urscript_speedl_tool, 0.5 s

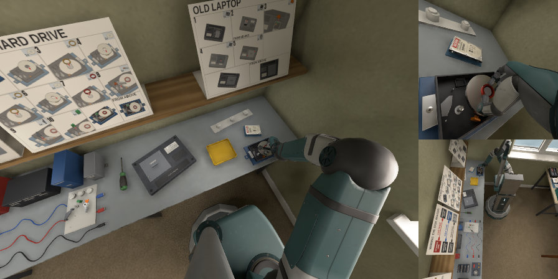R 345 773 352, -9 100 3, 45 1 89, 16, tips 17 24 106, 17 68 108, 6 43 68. Base. Head 68 62. Camera 801, 0 88 47, 100 0 0

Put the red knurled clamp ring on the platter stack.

speedl(in_tool([0.000, 0.000, 0.000, 0.00, 0.00, 0.00]), a=5)
rq_move(157)
set_thumb([-0.004, -0.028, 0.012])
set_index([-0.004, 0.034, 0.010])
set_middle([0.000, 0.000, 0.011])
set_base([0.000, 0.000, 0.000])
set_head([0.00, 0.00])
